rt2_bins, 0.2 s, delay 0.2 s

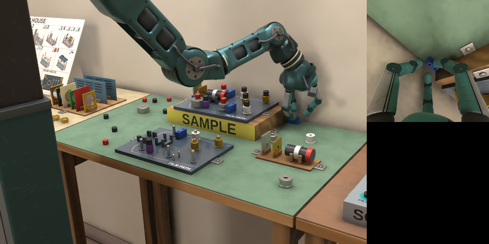R 649 -59 38, 23 17 -96, -55 83 1, 28, tips 0 -22 152, 19 11 152, -20 11 153. Base. Camera -326 -869 480, 54 76 -35, 80 -60 -6

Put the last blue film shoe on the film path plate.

0 128 128 123 128 128 128 206 128 128 128 128 128 128 128 128 128 128 128 128
